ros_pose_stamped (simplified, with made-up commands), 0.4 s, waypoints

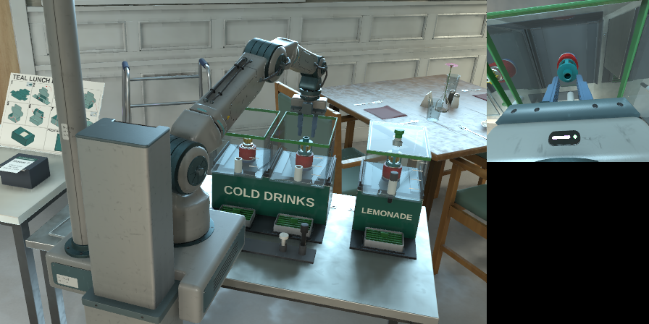R 728 -165 1000, 0 0 -100, 4 -100 0, 33. Base. Camera -857 -427 1620, 87 26 -42, 30 -95 3
pose: {position: {x: 0.7282, y: -0.1648, z: 1.0001}, orientation: {x: -1.000, y: -0.020, z: 0.000, w: 0.001}}
gripper: {position: 0.0327}
base: {forward: 0.0000, left: 0.0000, turn_left: 0.000}

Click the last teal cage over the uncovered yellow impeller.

pose: {position: {x: 0.6389, y: -0.1322, z: 1.0516}, orientation: {x: -1.000, y: -0.020, z: 0.000, w: 0.001}}
